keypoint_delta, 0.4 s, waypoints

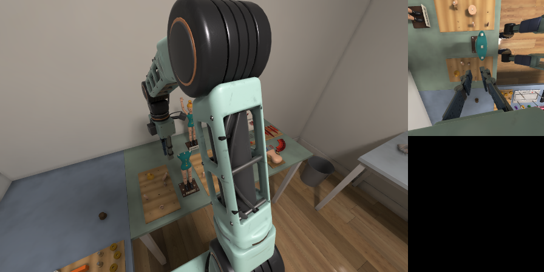R -155 478 454, 0 100 -2, 61 -2 -79, 25. Base. Camera 766, 0 64 77, 100 0 0

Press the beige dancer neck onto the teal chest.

R458622509488500487512501516
